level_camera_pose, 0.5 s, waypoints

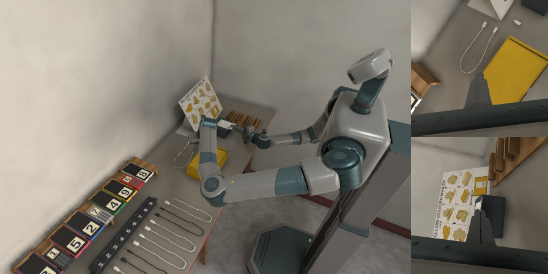R 211 1015 1321, -61 16 77, 11 99 -12, 0. L -35 932 1004, -24 91 34, 95 14 29, 0. Base. Camera 1096, 1 64 77, 100 -2 0
R553754580439516577511599488000 L491733501476591534595514529000 B500500500

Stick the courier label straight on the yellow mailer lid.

R552745580439517577510599486000
